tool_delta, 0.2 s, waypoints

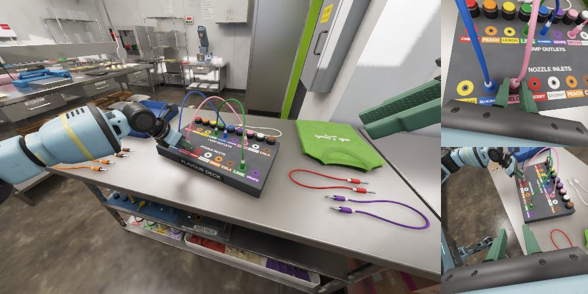R 210 93 179, -61 72 33, 48 0 88, 32. L -134 343 470, 44 77 46, 72 0 -70, 20. Base. Head 0 37. Camera 1285, 0 60 80, 100 0 0

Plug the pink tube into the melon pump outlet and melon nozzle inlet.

R500499500 L500500499499500500513 B500500500 E499500
